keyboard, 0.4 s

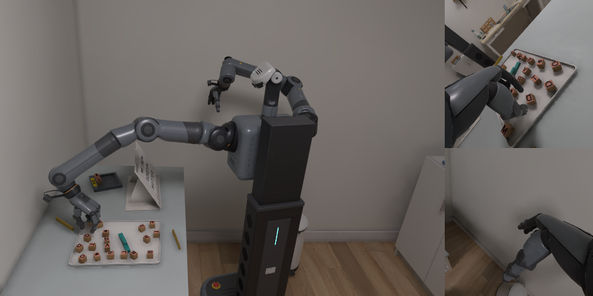R 12 628 1856, 0 100 0, -32 0 95, 96, tips 17 -13 122, 29 106 123, 6 107 125, -18 107 121. L -431 903 1142, 0 100 0, -98 0 18, 16, tips 16 -24 123, 25 -69 125, 6 -44 75, -13 -40 66. Base. Camera 959, 4 42 91, 100 -8 0

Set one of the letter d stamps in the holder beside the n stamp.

L> d3 f22 s7 x5 thumb 1 -4 0 index 0 4 0
